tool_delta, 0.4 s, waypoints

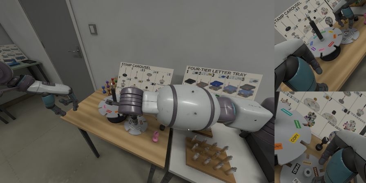R 5 425 347, -1 100 1, 40 0 92, 20, tips 21 30 153, 22 86 155, 9 55 92. L -334 329 314, 4 100 -5, -73 0 -69, 14, tips 22 -34 153, 23 -82 155, 9 -54 93. Base. Head 22 35. Camera 498, 0 57 82, 100 0 0

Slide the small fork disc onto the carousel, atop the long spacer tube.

R514502548500500500501t500500500i500500500m500500500 L500500500500500500501t500500500i500500500m500500500 B500500500
